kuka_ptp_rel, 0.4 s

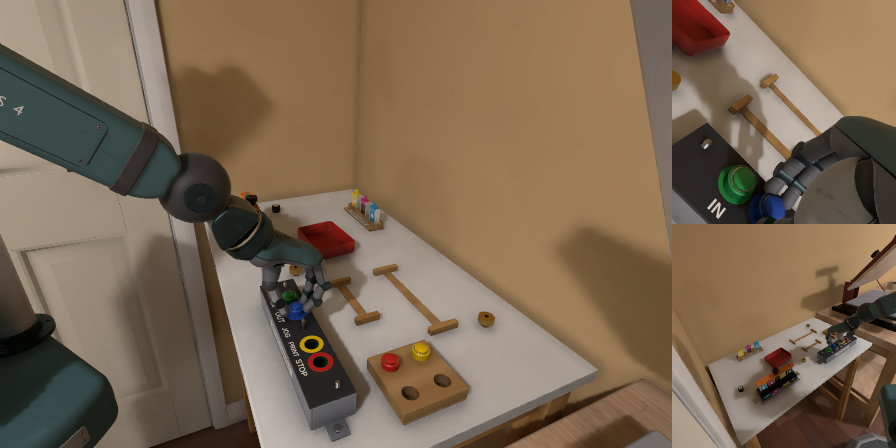R joints -59 1 127 15 0, 287 401 917, 0 0 -100, 52 85 0, 18, tips 15 30 124, 24 64 126, 7 63 125. Torso joints 492. Base. Camera 570 48 1263, -47 77 -43, 85 52 0

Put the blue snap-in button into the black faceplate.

PTP_REL {A1 -0.02, A2 -0.04, A3 0.07, A4 -0.03, A5 0.02}
GRIP(22.5)
SET_thumb({thumb_x -1.1, thumb_y -12.1, thumb_z 2.2})
SET_index({index_x 0.8, index_y 8.2, index_z 2.2})
SET_middle({middle_x 0.1, middle_y 7.3, middle_z 1.7})
